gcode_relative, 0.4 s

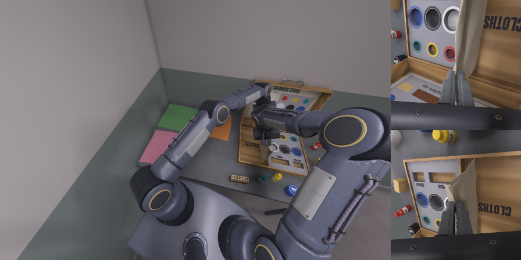R 513 -165 173, 9 -47 -88, -19 86 -48, 2. L 675 -131 175, 9 -47 -88, -18 86 -48, 2. Base. Head 26 54. Camera 40 31 774, 52 25 -81, 44 -90 0

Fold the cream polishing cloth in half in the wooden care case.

T1 G91 G1 X4.8 Y-16.0 Z-13.4 A-0.7 B-0.2 C0.0 S5.2
T2 G91 G1 X5.0 Y-16.0 Z-12.9 A-0.8 B-0.2 C0.0 S5.3
